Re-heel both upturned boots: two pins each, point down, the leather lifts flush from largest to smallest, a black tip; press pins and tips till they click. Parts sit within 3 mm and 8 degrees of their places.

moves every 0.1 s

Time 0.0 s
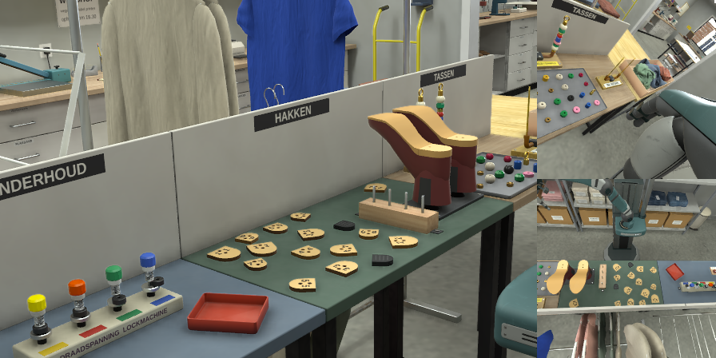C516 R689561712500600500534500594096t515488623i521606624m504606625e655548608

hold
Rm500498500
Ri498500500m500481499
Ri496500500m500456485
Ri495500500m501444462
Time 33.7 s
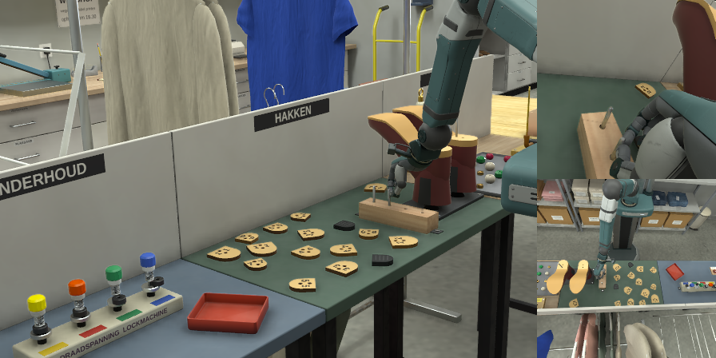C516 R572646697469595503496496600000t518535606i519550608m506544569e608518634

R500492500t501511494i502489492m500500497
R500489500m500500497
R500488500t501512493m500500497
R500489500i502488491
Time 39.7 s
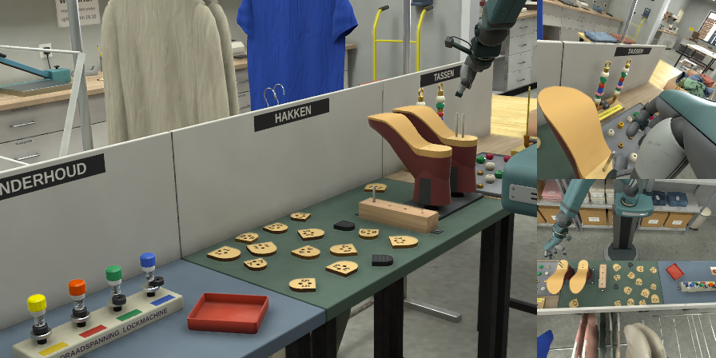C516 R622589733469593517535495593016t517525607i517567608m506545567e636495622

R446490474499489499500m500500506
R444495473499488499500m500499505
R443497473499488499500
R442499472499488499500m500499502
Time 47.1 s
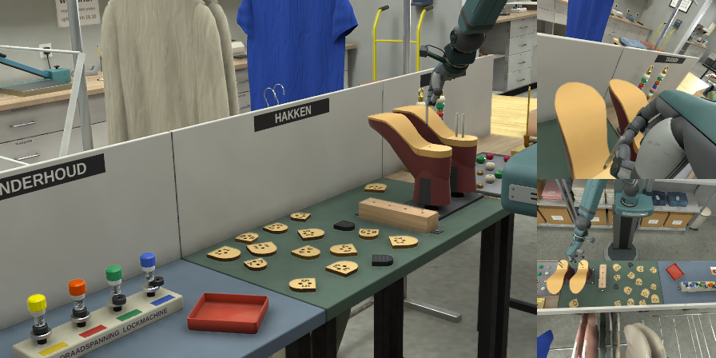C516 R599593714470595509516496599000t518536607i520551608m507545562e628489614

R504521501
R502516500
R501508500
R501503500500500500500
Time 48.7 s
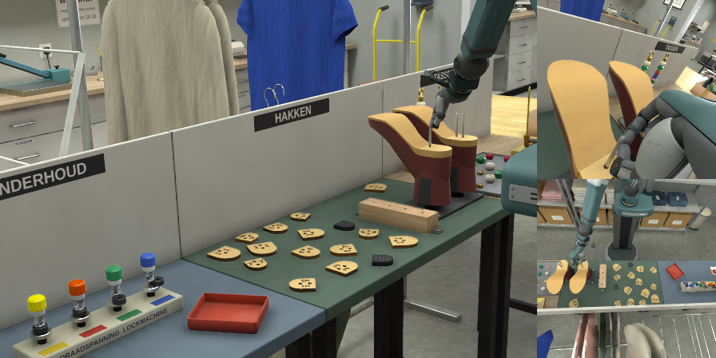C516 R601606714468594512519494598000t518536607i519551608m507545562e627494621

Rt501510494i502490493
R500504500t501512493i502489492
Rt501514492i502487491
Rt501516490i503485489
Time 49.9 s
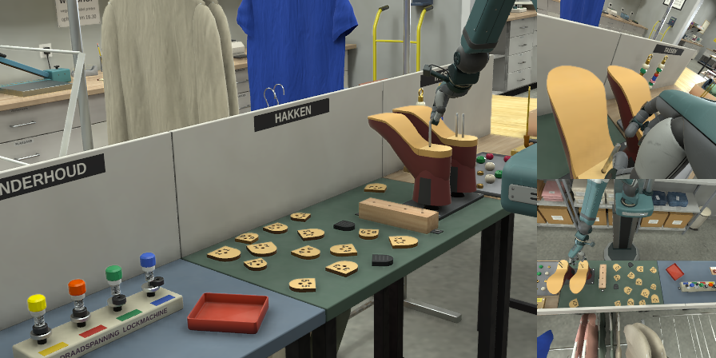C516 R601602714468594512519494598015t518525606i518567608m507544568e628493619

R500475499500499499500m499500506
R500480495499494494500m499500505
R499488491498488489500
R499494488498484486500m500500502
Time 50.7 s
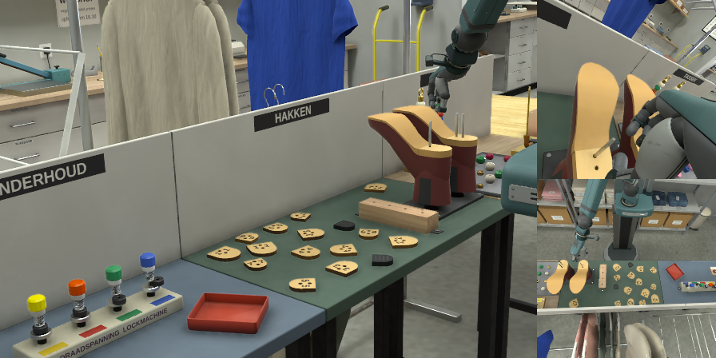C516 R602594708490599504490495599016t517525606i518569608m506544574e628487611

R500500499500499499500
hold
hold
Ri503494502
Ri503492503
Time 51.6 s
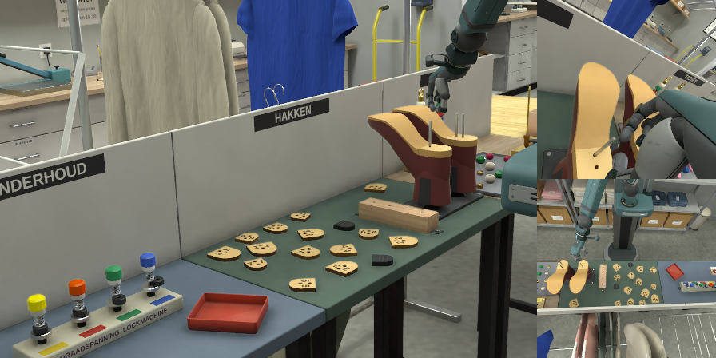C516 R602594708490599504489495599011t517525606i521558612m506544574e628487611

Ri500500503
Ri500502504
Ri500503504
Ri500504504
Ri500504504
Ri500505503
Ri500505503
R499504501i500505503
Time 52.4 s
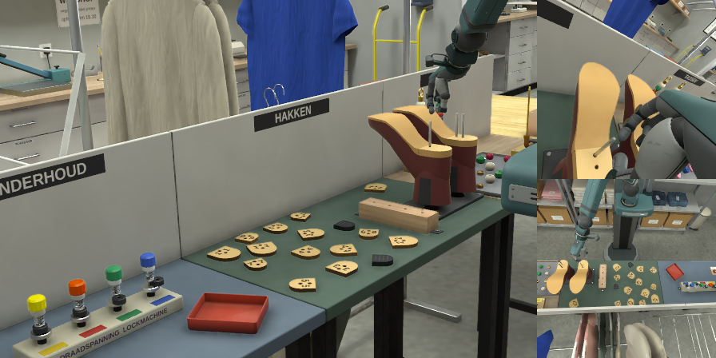C516 R602594708490599504489495599014t517525606i521564621m506544574e628487611

R499509502i500504503
R499509502i500504502
R500507501i500504502
R500505500
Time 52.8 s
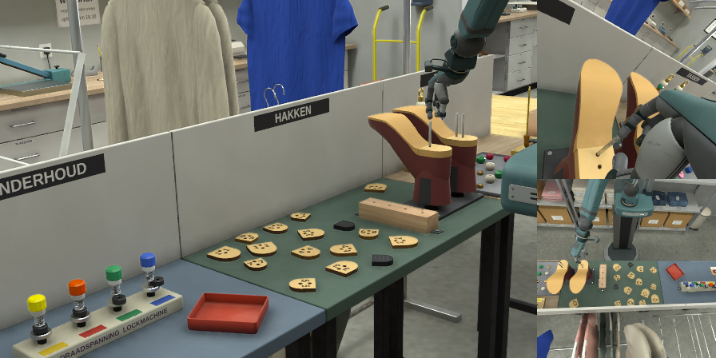C516 R601598708490599504489495599017t517525606i521569624m506544574e628488614

R500505499
R500506500
R500509499i500501501
R500511500i500502501
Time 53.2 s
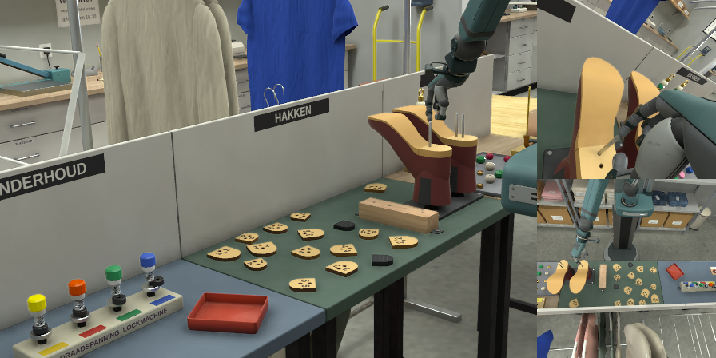C516 R601599708490599505489494599017t517525606i521570625m506544574e628489615

R500511499
R500512499i501505502
Ri501506502
hold
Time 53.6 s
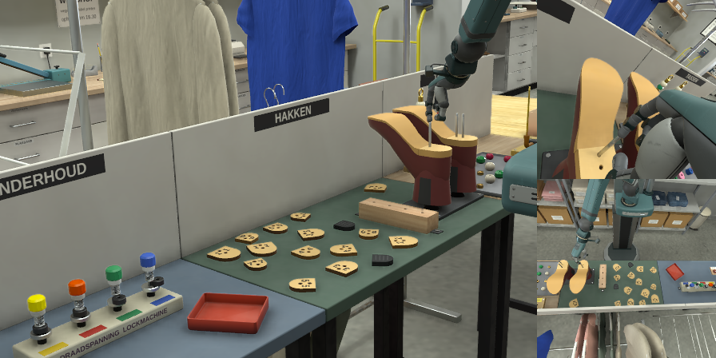C516 R601599709490599506490493599017t517525606i521569625m506544574e627489615

Ri501509502
Ri501510502
Ri500511502
R500511499t498492505i495514495
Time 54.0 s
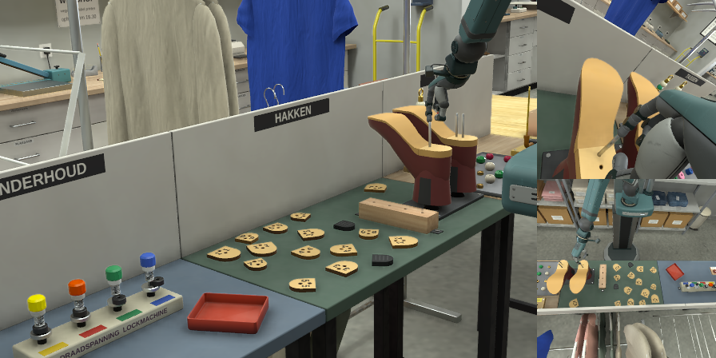C516 R601599708490599506490493599017t517525606i522571626m506544574e627489615

R500507499t499484515i492530498
R500501500t498473517i494539496
R501488501t501474512i495525499
R499477497498500500500t500482504i499506500
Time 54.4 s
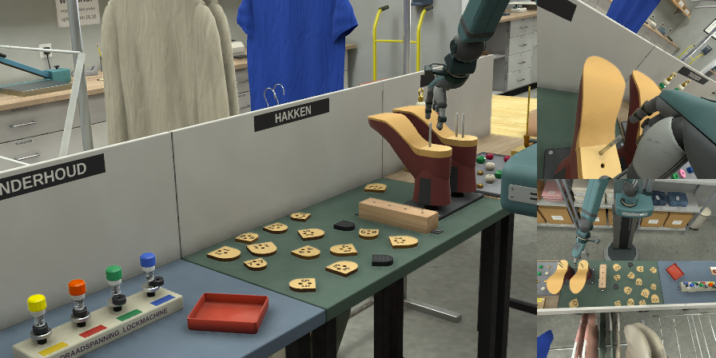C516 R601599708490599504489495599061t516500624i514607622m506544574e628489614

R490479487493499500500t500493500i501495502
R479487477488499500500t499498500
R473496472484499499500t499499500i501497501
R472505470481500499500
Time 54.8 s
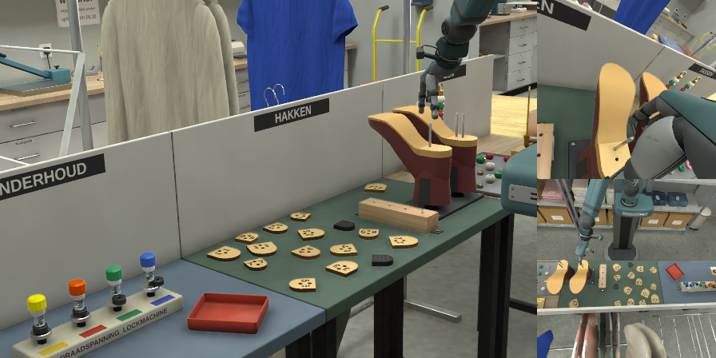C516 R594592699491599488488511599066t515492624i515602624m506544574e626486609

R475519474480502498500
R479532480481503497500
R484539486482504496500
R489541489484504496500
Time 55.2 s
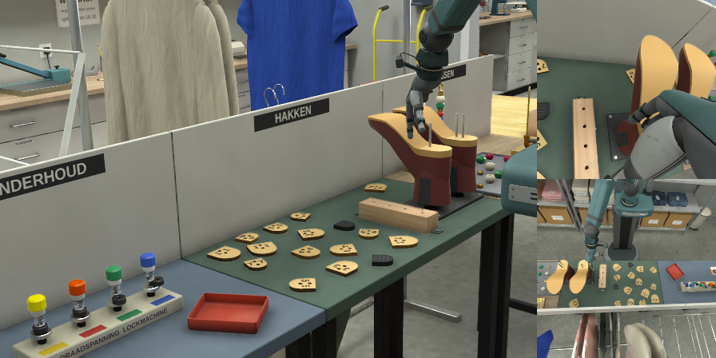C516 R585604689493592461494538592066t515492624i515602625m506544574e619492616

R492541493488504497500
R495540496491503497500
R498537499493503498500
R500535501495503498500
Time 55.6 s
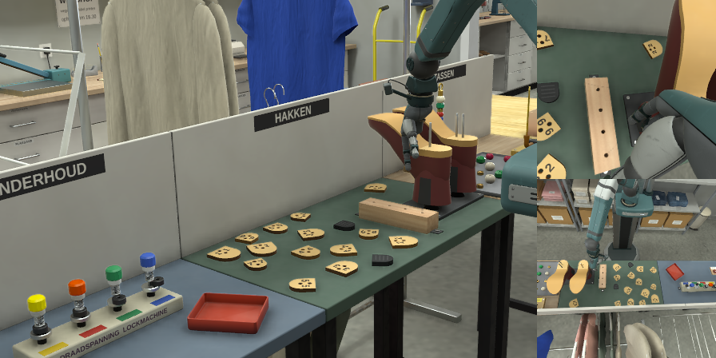C516 R583619686495586448499552586066t515492624i515602625m506544574e614504626

R501534501496503498500
R501534501496502499500
R501528501497502499500
R501521501498502499500
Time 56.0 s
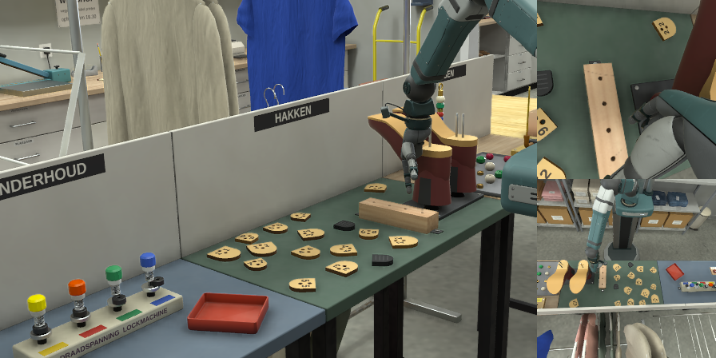C516 R583635687495582442505558581066t515492624i515602625m506544574e612515633

R501511501
hold
R500499500500500500500
hold
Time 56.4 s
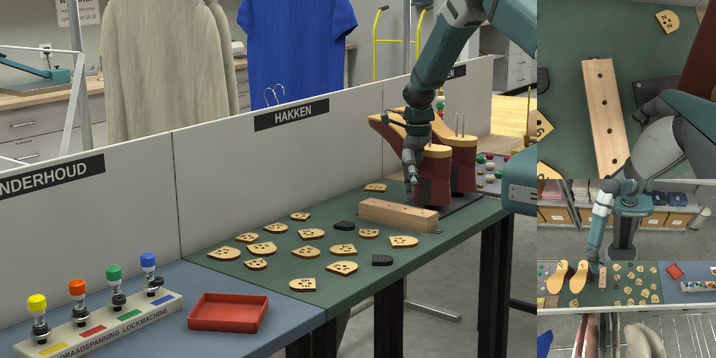C516 R583638687495581442506559581066t515492624i515602625m506544574e612517634

hold
R500507500
R500515500
R500519500
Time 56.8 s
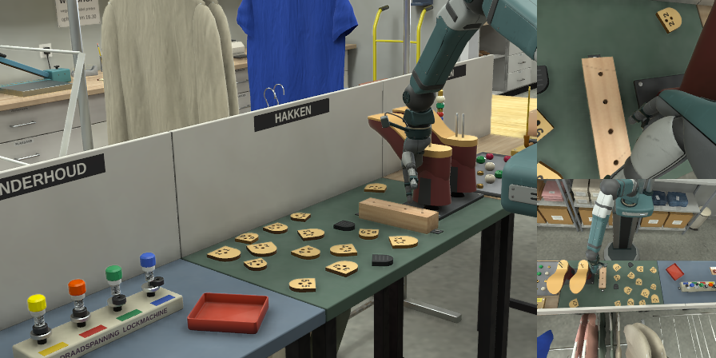C516 R583641687495581441506559581066t515492624i515602625m506544574e611519635

R500519500
R500517500
R500515499
R499512499
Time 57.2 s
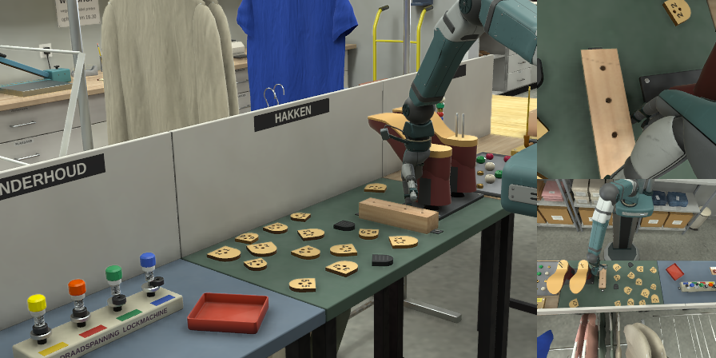C516 R583648687495581441506559581066t515492624i515602625m506544574e610524637

R499509500
R497505502
R496503504
R495501504501499500500
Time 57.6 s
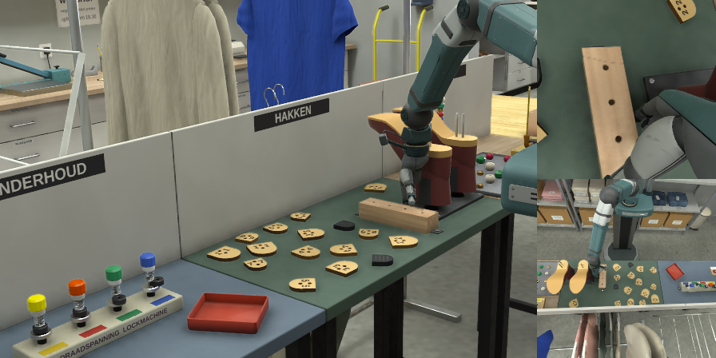C516 R582651688495581441506559581066t515492624i515602625m506544574e609527638

R494500505
R494500505501500501500
R494500504
R494500504501500501500
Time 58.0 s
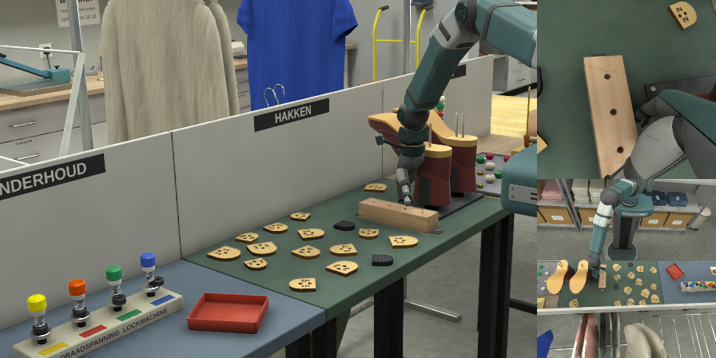C516 R580651690495582443505558582066t515492624i515602625m506544574e608528638

R494501505
R494501505501500501500
R494500505502500501500
R495500505
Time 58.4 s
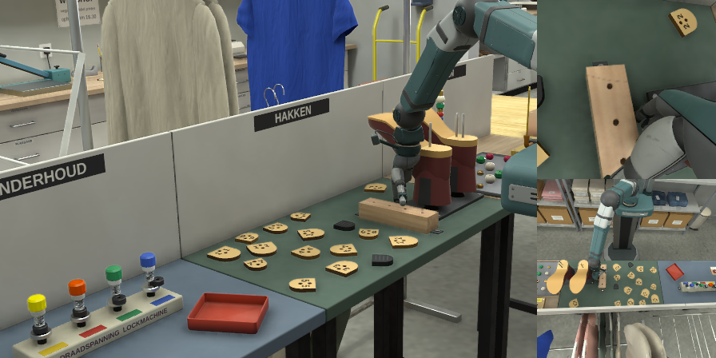C516 R577651692494583444504556583066t515492624i515601625m506544574e607530639

R495500505
R494501505501500501500
R494501504
R494500504501500501500
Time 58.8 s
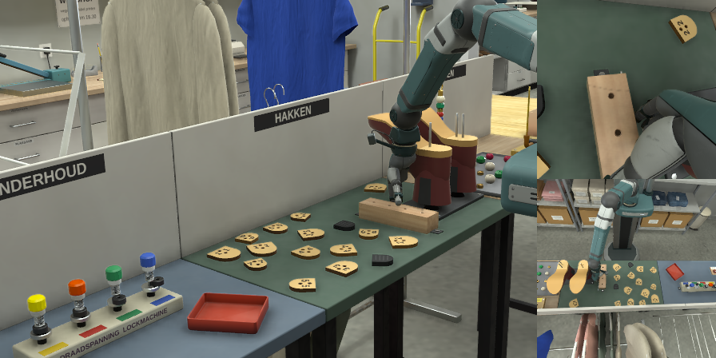C516 R575652694494584445504555583066t515492624i515602625m506544574e607531639

R494500505501500501500
R494500505502499501500
R494501505i501500500
R494500505
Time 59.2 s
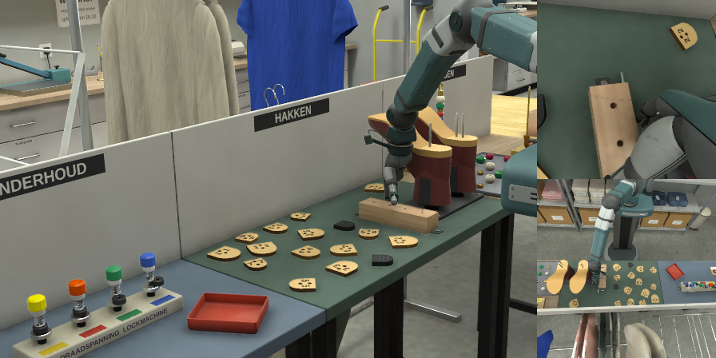C516 R572652696493585447503553585066t515492624i515602625m506544574e606533639

R495500505501500501500
R495501505502500501500
R494501504502500501500
R494500504i500501500
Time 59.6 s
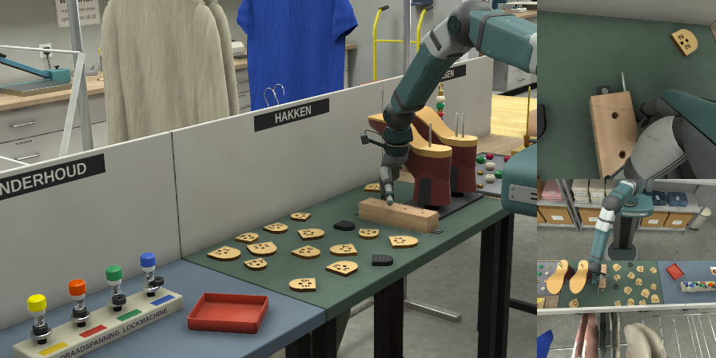C516 R570652698493585449502552586066t515492624i516601625m506544574e605535639

R495500504501499501500
R497500503
hold
R500500500500500500500
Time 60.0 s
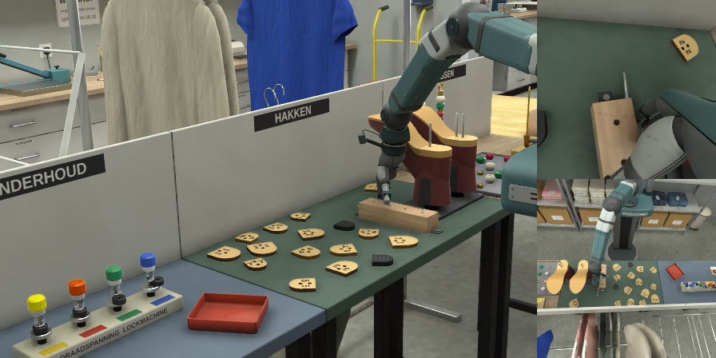C516 R568652700492586450501550586066t515492624i516602625m506544574e604536639

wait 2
R499501501
R497501503501500500500
R495500504501499501500
R495500505501499501500
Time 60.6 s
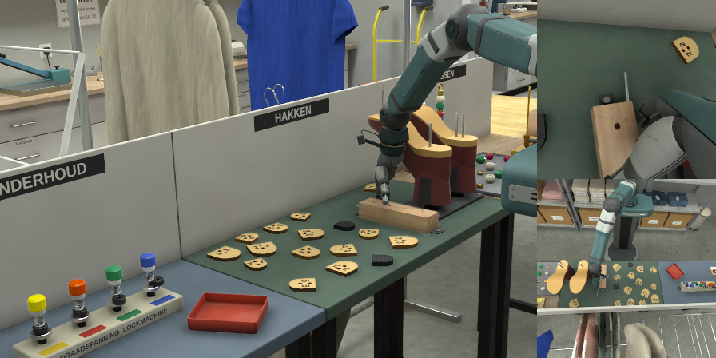C516 R567652701492587450500550587066t515492624i516602625m506544574e604537639

R495500505501499501500
R495500504501499501500
R495500504502499501500i499500500
R495501504
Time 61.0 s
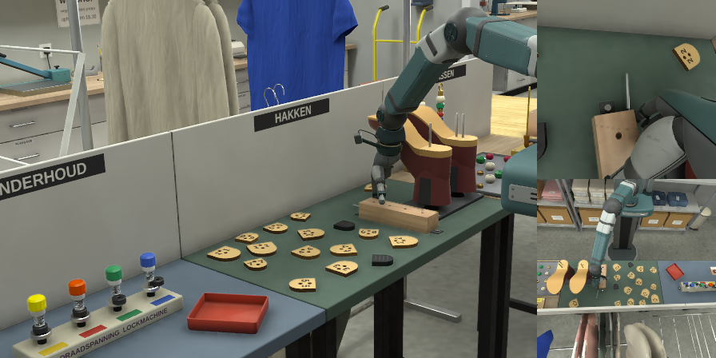C516 R565652703492587452499548588066t515492624i515602625m506544574e603538639

R495501504501499500500
R495501504501499500500
R495500505501499501500i501500500
R495500505502498500500
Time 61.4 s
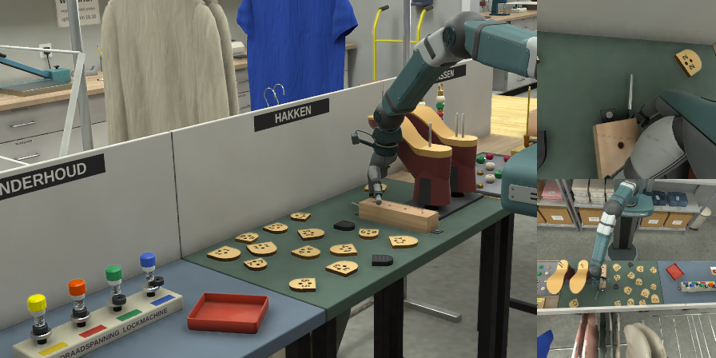C516 R563653705492588453497547588066t515492624i515601625m506544574e603540639

R495500505
R495501504501499500500
R495501504501499501500
R495500504502498501500i500501500
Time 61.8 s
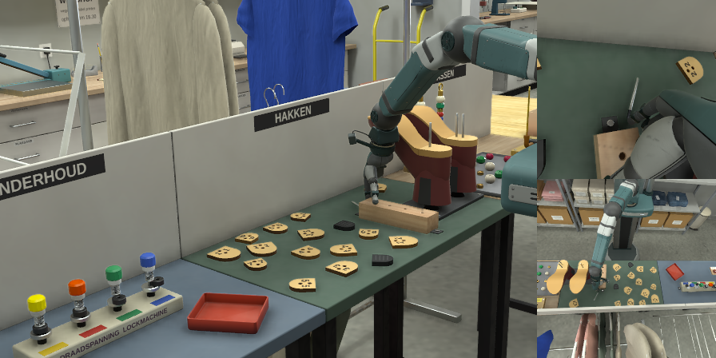C516 R561653707493589455495545589066t515492624i515601625m506544574e602543640

R496500504
R497500503
R498501502
hold
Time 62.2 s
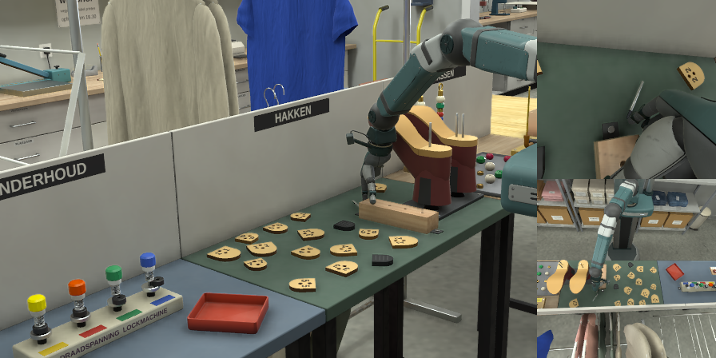C516 R560653708493589456494544590066t515492624i515602625m506544574e601544640

R500500500
hold
hold
R501495499500499500500t500506500i500495500
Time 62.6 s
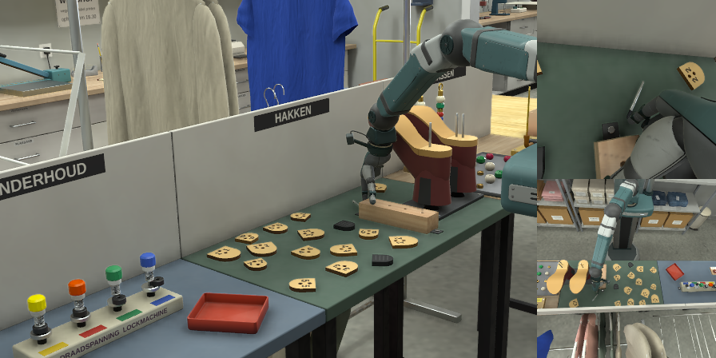C516 R560653708493589456494544590066t515492624i515602625m506544574e601544640

R501490498501498500500t500512500i500489500
R499488497502494500500t500511499i500488498
R497489497502490499500t500509494i500489491
R496489497503488498500t500510488i501487482
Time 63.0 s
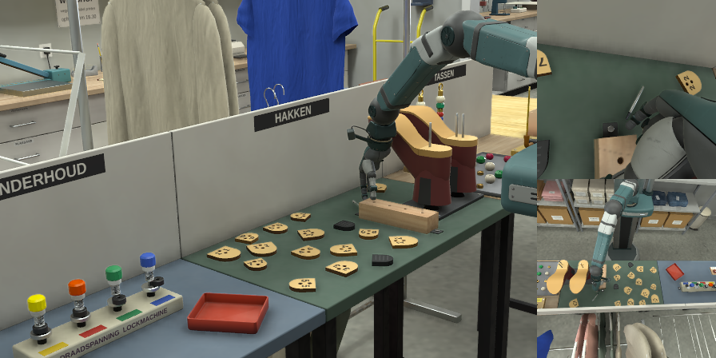C516 R559649707498591458486542590046t515505623i515587623m506544574e601539639

R495489498504486499500t501511484i501489485
R495494503505485499500t501510487i501490491
R495498510507484499500t501512492i501490498
R496501513507484498500t500510497i500494499
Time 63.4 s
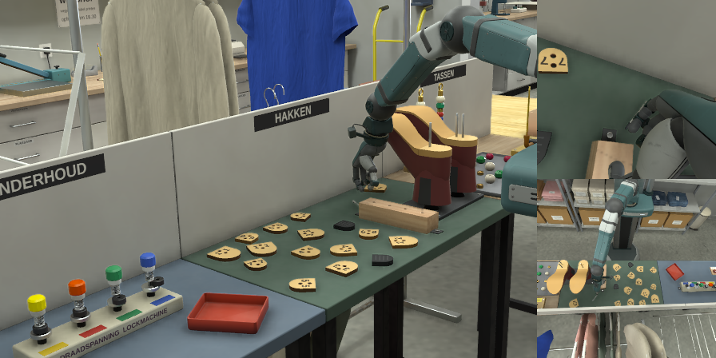C516 R558646709508594466467535588025t517518607i517573608m506544574e601537638

R496502514507484498500t500505499i500495500
R497502513508485498500i500497500
R497502513509485499500
R497502513510485498500t500501500i500498500
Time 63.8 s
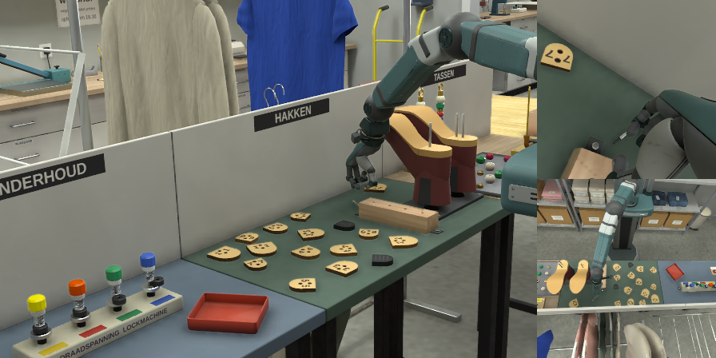C516 R557647716518596480448526581018t517523607i517568608m506544574e600541638

R497503513510485498500t500504500
R497503513511486498500t500501499i500498499
R497502513512486498500t501504499i501495498m500500498
R497502512513486498500t500500499i500498499m500499500
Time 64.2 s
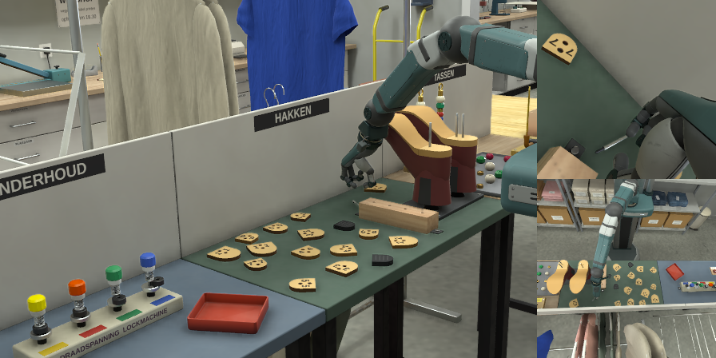C516 R556648722523597501432516571014t517526606i517566607m506544574e600543639

R497502512513486497500t501504499i501496499m500500498
R498503512513487497500t500501501i499502501m500500501
R498505511513488497500
R499508509512491498500t500499501i499503501
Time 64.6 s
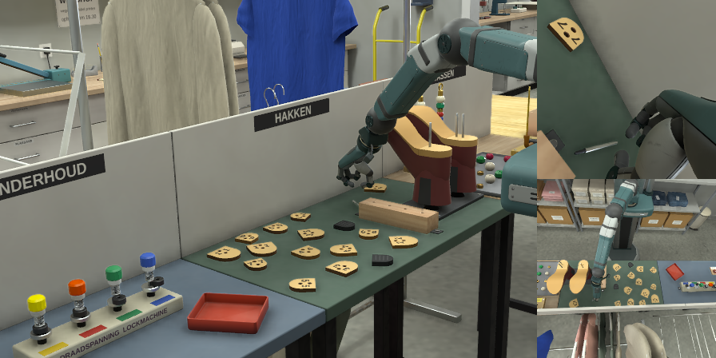C516 R555649728525594524419507559011t517528606i517565607m506543573e600544639

R499510507509493498500
R500511505507495498500
R500511504506496499500
R501511503505497499500
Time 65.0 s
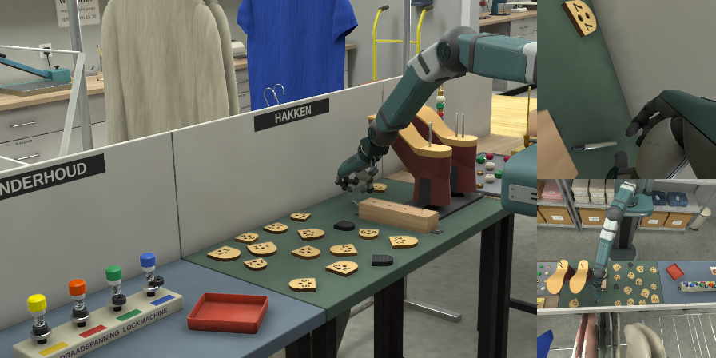C516 R555654731525590537415502552012t517527606i517566608m506543574e600548639

R501510503504497499500
R500510502504498499500
R500508502504498500500
R500505501
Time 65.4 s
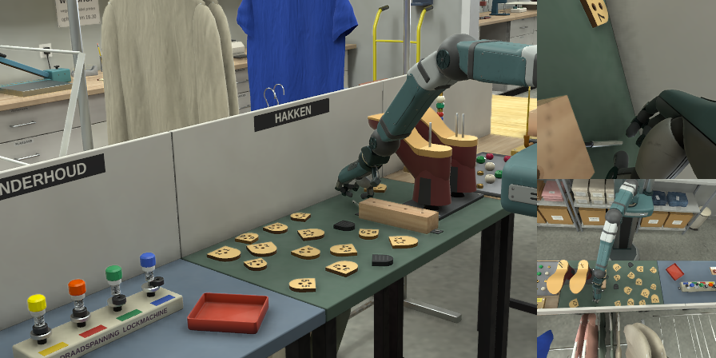C516 R555658732524587543413500549012t517527606i517566608m506543574e600552640

hold
hold
hold
R499502502
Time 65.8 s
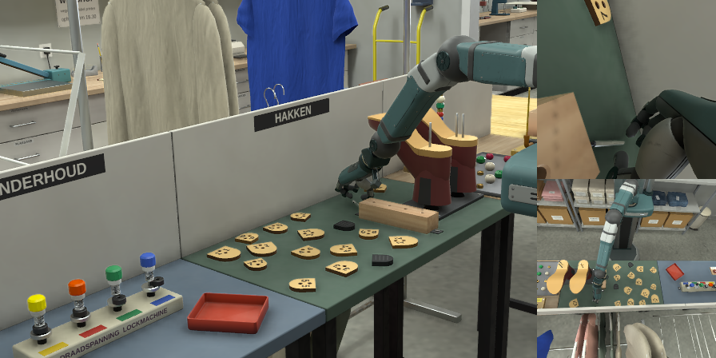C516 R555658733524587544413500549012t517527606i517566608m506543574e600553640

R498505504
R499506503
R499506502
R499506501
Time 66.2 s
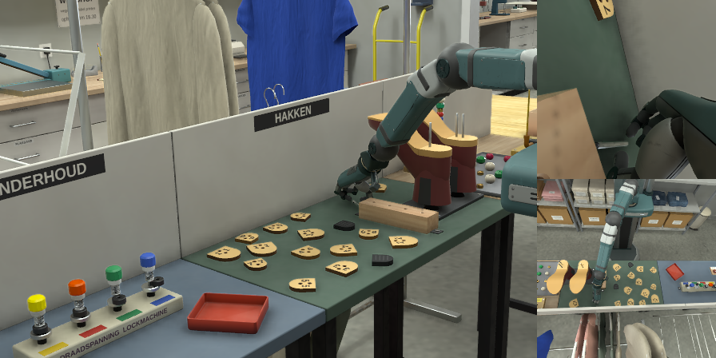C516 R554661734524587544413500549012t517527606i517566608m506543574e600556640

R500506500
hold
hold
hold
Rt501505500i501495500
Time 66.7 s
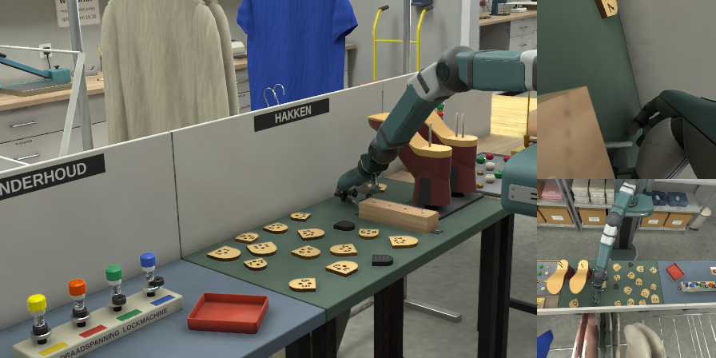C516 R554662734524587544413500549012t517527606i517566608m506543574e600558640

hold
Rt500504500i500495500
Rt500502500i501495500
Ri501495500
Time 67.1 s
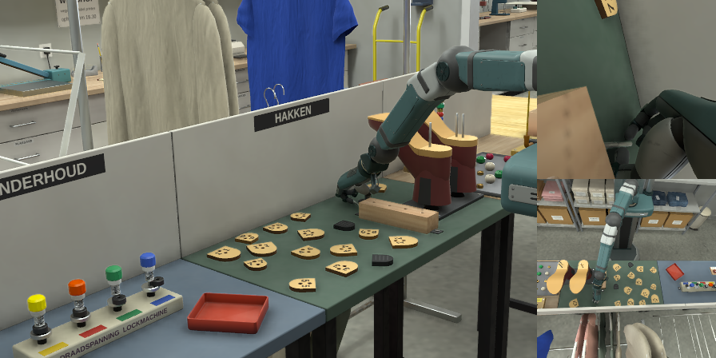C516 R554662734524587544413500549005t518532607i518561608m506543574e600558640

Rt500498500i501495500
Rt500496500i500495500
Ri500495500
Ri500495500
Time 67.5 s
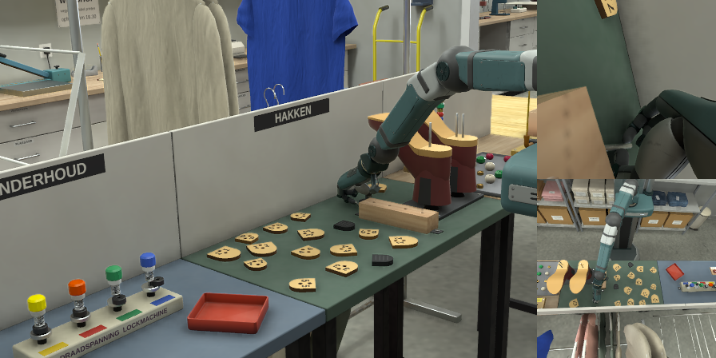C516 R554662734524587544413500549005t518529607i519555608m506543574e600558640

Rt500502499i500499499
Rt500505499i500499498m500500498
Ri500499498m500500497
R499500499499501501500m500500497
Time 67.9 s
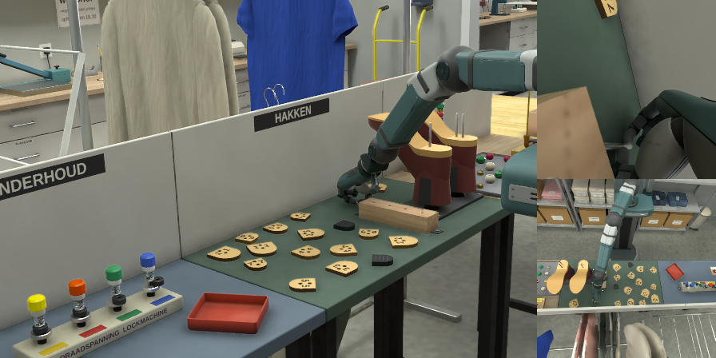C516 R554662734524587544413500549001t518533606i519553607m506543572e600558640

R497500496497502502500i500499500m500500497
R494500494495504503500m500500497
R492500492493505504500i500499500
R492500491492507505500t500501499
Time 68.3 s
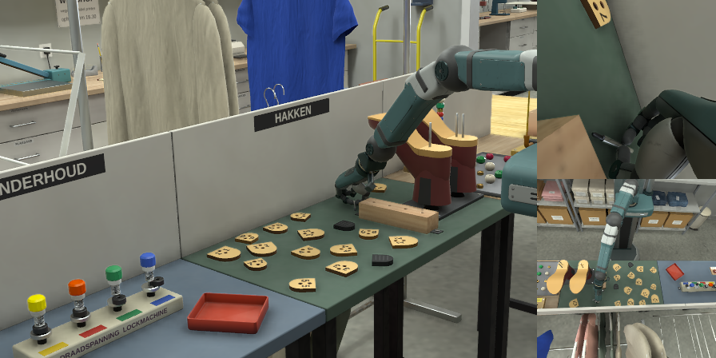C516 R552662731523590536415500553000t518534606i519552607m506544569e599557639

R492500490492508505500i500499500
R493501491492509506500t500501500
R493501491491511507500
R493501491491512508500i500499500
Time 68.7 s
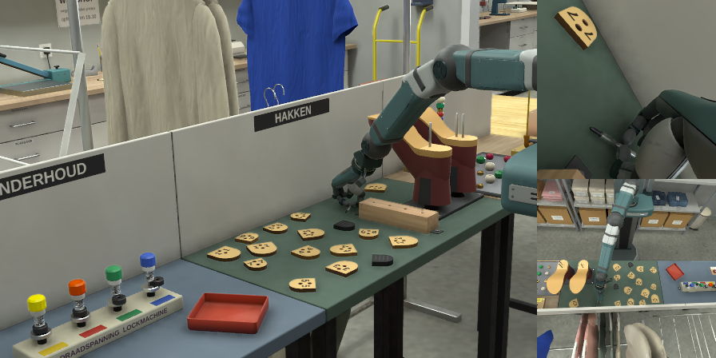C516 R549662727518596521424500565000t517534606i519552607m506543568e597557639

R493501493491513508500t500501500
R495501495491514509500i500498500
R498501496492515509500
R500501498494514508500t501502499
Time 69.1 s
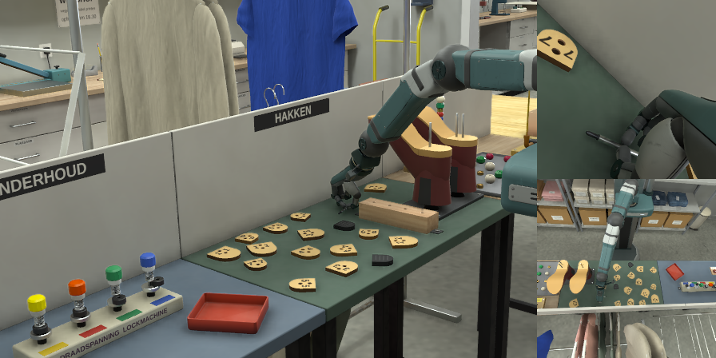C516 R546662724508599506439500580000t517534607i519551607m506543568e597557638

R500501499495512507500
R500502500496509505500
R501502500498505503500t501503498i500498500m500501499
R501502500500502502500
